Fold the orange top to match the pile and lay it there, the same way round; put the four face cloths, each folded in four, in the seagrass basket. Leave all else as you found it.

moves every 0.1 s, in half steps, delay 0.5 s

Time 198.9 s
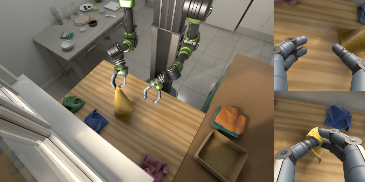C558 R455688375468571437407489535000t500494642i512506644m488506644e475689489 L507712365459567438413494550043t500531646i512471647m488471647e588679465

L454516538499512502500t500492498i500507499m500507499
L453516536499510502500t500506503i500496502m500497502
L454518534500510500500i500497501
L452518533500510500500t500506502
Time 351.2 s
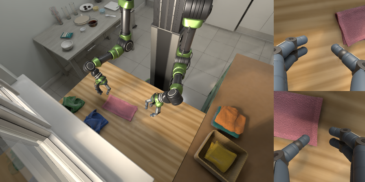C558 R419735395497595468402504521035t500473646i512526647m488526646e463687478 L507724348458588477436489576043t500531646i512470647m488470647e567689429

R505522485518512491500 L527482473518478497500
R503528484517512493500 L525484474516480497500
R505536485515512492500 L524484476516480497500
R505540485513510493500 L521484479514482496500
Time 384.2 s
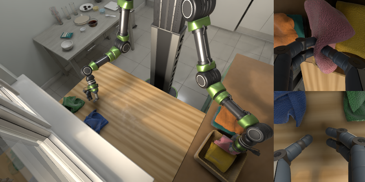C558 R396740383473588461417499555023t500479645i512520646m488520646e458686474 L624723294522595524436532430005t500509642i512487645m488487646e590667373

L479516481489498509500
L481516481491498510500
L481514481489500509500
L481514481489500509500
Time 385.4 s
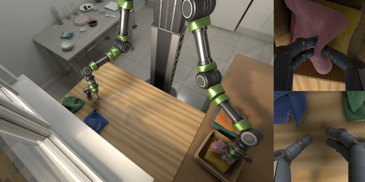C558 R396740383473588461417499555023t500479645i512520646m488520646e458686474 L614733282508599508433511427005t500510643i512488645m488487645e590666371

L483522486491500510500
L485520487491500508500
L488516490492498506500
L492512493494500505500t500483492i500513495
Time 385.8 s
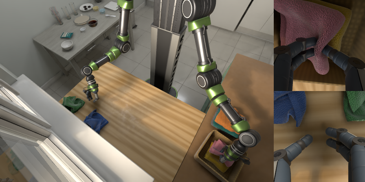C558 R396740383473588461417499555023t500479645i512520646m488520646e458686474 L610736279503600502432503426005t500510643i512488645m488488645e590665370

L495506496
L496502499497500501500
L497498501
hold
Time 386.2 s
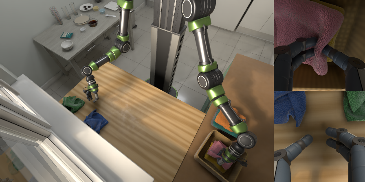C558 R396740383473588461417499555023t500479645i512520646m488520646e458686474 L608740276497600497432496426005t500511643i512488645m488488645e590664369

hold
hold
hold
hold
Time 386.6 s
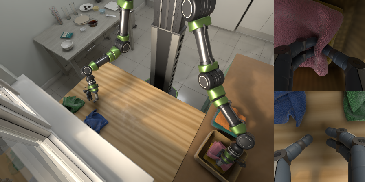C558 R396740383473588461417499555023t500479645i512520646m488520646e458686474 L607742274495600495432493427005t500511643i512489645m488488645e591663367

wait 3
L501498503t500484492m500513495
Lt500491496i500507498m500507498
L501496503t500503500i500497500m500498500
L499496502t500509502i500493502m500493502
L497494501t500513502i500488502m500489502
L497492501i500491502m500492501
L497490501t500511500i500490500m500490500
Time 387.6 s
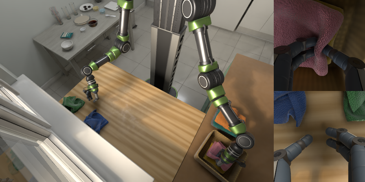C558 R396740383473588461417499555023t500479645i512520646m488520646e458686474 L606742274495600495433493426005t500511643i512489645m488488645e591663368

L497490501t500503500i500496500m500496500
L497488501t500505500i500494500m500493500
L496484501
L496480499t500506500i500493500m500493500
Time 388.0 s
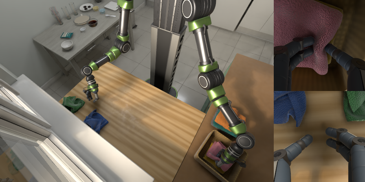C558 R396740383473588461417499555023t500479645i512520646m488520646e458686474 L606742274495600495433493426023t500521645i512481646m488481647e591663368

L495476496t500503500i500496500m500497500
L495474496t500506500i500494500m500494500
L493470496t500503500m500497500
L494464498t500507500i500493500m500493500
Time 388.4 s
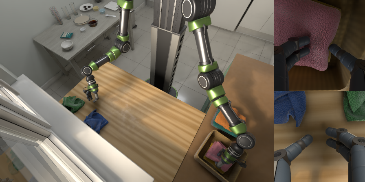C558 R396740383473588461417499555023t500479645i512520646m488520646e458686474 L606741274495600495433493426037t500528646i512474647m488474647e590663368

L496460499t500503500i500497500m500497500
L499462502t500505500i500495500m500495500
L499466504501500498500m500496500
L500468506499500496500t500505500i500495500m500495500
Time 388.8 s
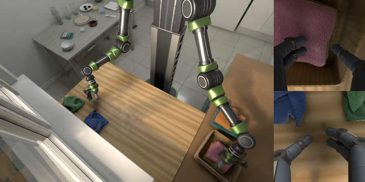C558 R396740383473588461417499555023t500479645i512520646m488520646e458686474 L605737273495600495433493426048t500533646i512468647m488468647e590664368

L500464506500500494500
L500458508498500493500t500505500i500495500m500495500
L500452508499500491500
L501450511499500491500t500506500i500494500m500494500
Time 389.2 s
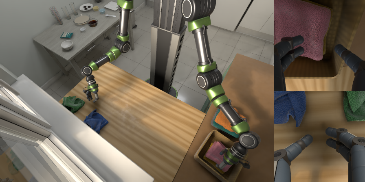C558 R396740383473588461417499555023t500479645i512520646m488520646e458686474 L605731272495600495433493426058t500538646i512463647m488463647e589664369

L500448513499500489500t500504500i500496500m500496500
L502450513499500489500t500507500i500493500m500493500
L502452513497500489500t500504500i500496500m500496500
L502458515495500488500t500506500i500493500m500493500
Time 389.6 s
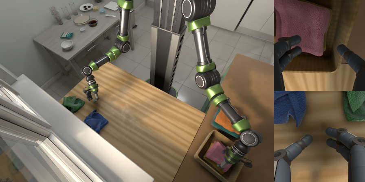C558 R396740383473588461417499555023t500479645i512520646m488520646e458686474 L605726273499600494433495426068t500543646i512458647m488458647e588666371

L501460517492500487500i500496500m500496500
L501462517490500486500t500506500i500494500m500494500
L500462519488500486500
L498464520488500486500t500506500i500494500m500494500
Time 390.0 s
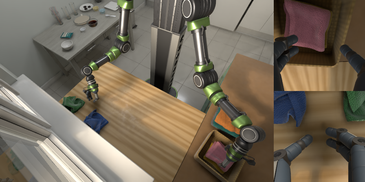C558 R396740383473588461417499555023t500479645i512520646m488520646e458686474 L605718275505600493432498426080t500549646i512452647m488452647e586668373

L497466522487500488500
L497468522487500488500t500506500i500494500m500494500
L495470523487500488500i500495500
L494472525488500486500t500506500i500494500m500494500
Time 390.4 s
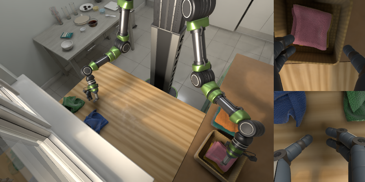C558 R396740383473588461417499555023t500479645i512520646m488520646e458686474 L606711277512599489432500426092t500555646i512446647m488446647e584671376

L494474525488500486500t500505500i500495500
L495476528490500486500t500505500i500495500m500494500
L496478526489500488500t500504500i500495500m500495500
L496482526491500489500t500504500m500496500
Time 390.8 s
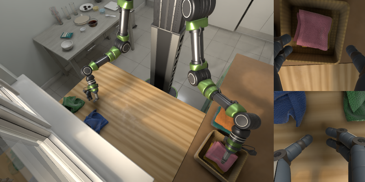C558 R396740383473588461417499555023t500479645i512520646m488520646e458686474 L606706280519596481432499426104t500561646i512440647m488440647e582675382

L495486522490500491500t500504500i500497500m500497500
L497490518492500491500
L495492515494500494500t500501500
hold
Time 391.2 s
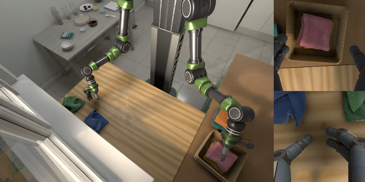C558 R396740383473588461417499555023t500479645i512520646m488520646e458686474 L605702284527593475432500426116t500567646i512434647m488434647e579679388

hold
L501498504
hold
hold
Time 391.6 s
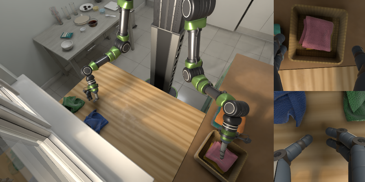C558 R396740383473588461417499555023t500479645i512520646m488520646e458686474 L605700287532590470432500427125t500572646i512430647m488430647e577682393

hold
R502500501 L490498505502500501500t500501500i500499500m500499500
R504502499 L478496510503500503500
R507504498 L464496514507502504500
R509506499 L455494517506502506500
R509506497 L444494518510504509500
R512508495 L435494521510504509500
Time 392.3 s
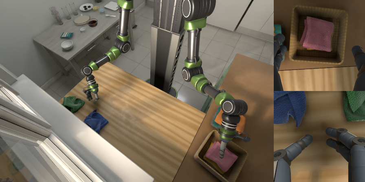C558 R396740383473588461417499555023t500479645i512520646m488520646e458686474 L604699287533589469432500426125t500571646i512430647m488430647e576682395

R512508495 L425494525513504512500
R513510493 L418496527513504512500
R511510493 L415496530515504513500
R511510491 L413496529515504513500
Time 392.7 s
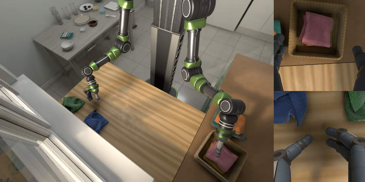C558 R396741382473588461417499555023t500479645i512520646m488520646e458686474 L600699289531591472432501427126t500573646i512429647m488429647e575682395

R511510491 L413496529515504513500
R512512489 L413496529517504514500
R509512490 L413496529515506513500
R507510490 L413496529515506513500
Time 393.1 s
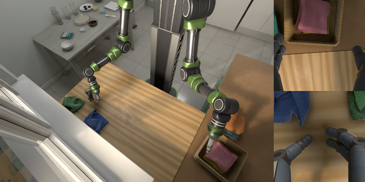C558 R398742381473588461417499555023t500479645i512520646m488520646e459686474 L588699293525594477430501428126t500573646i512429647m488429647e573683395

R506508489 L413498529515506513500
R506508489 L413498529514504515500
R506510489502500501500 L413498529516504516500
R504510489 L411498529514504515500
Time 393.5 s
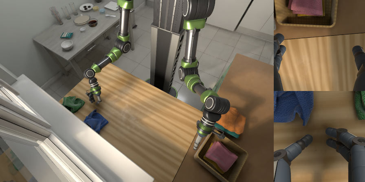C558 R400744379473588461417499555023t500479645i512520646m488520646e459686473 L573698297518597485428502430126t500573646i512429647m488429647e570683395

R501508490 L413498529515504513500
R501508490 L413500529515504513500
R499508491 L413500529515504513500
R499508491 L413502529517506514500
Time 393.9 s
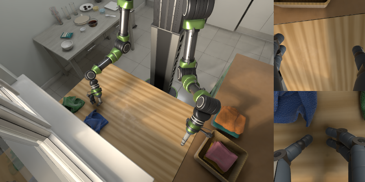C558 R401746377473588461417499555023t500479645i512520646m488520646e459686472 L559698302510599493426503433126t500573646i512429647m488429647e567683395

R497508491 L415502530515506513500
R495508488 L415504530514506515500
R493508487 L415508532514504515500
R494508486 L415508530514504515500
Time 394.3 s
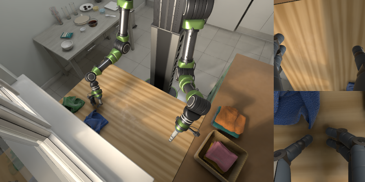C558 R402748375473588462417498555023t500479645i512520646m488520646e458685471 L544698307502600501425503434126t500573646i512429647m488429647e563682394

R493506487 L415510532517504514500
R493504487 L415510532515504513500
R492502487 L415512532515504513500
R491500489 L415512530514504515500
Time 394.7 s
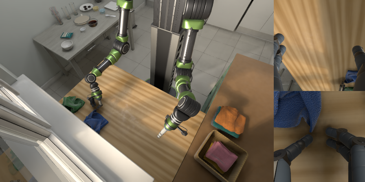C558 R401749373473589462417498556023t500479645i512520646m488520646e457684469 L529699312495599510422503437126t500573646i512429647m488429647e560682393

R490500491 L420510529514504515500
R490500491 L426510527513504512500
R492500493 L436510524512504510500
R493500496 L445510522510502509500
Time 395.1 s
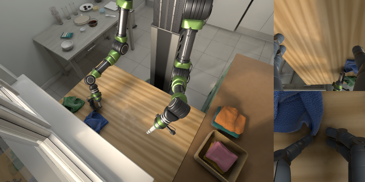C558 R400751371473588462417498555023t500479645i512520646m488520646e455683466 L515701317488597519421502439126t500573646i512429647m488429647e557682393

R495498496 L455508517508502509500
R495498496 L466504514506502506500
L478502510
hold
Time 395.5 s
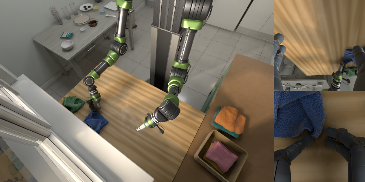C558 R398751368473588462417498555023t500479645i512520646m488520646e453682464 L501703322481594528419501441126t500573646i512429647m488429647e554681393

hold
hold
hold
hold
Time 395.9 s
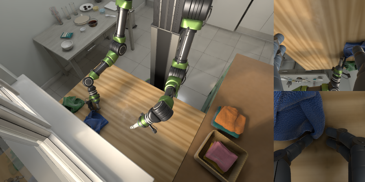C558 R397751367473588462417498555023t500479645i512520646m488520646e452681463 L492704325478592533418500443126t500573646i512429647m488429647e551681392

hold
R499498504 L504498501
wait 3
R505498504
R506498506
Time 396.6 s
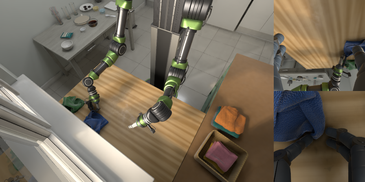C558 R397751367473588462417498555023t500479645i512520646m488520646e452681462 L491705325477591534418501443126t500573646i512429647m488429647e551680392

R512496510
R513496512498500499500
R517494514
R517496514
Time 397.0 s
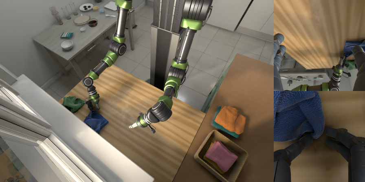C558 R396751367473588462417498555023t500479645i512520646m488520646e452681463 L491705325477591534418501443126t500573646i512429647m488429647e551680392

R517496512
R517496512
R520496510
R520494510
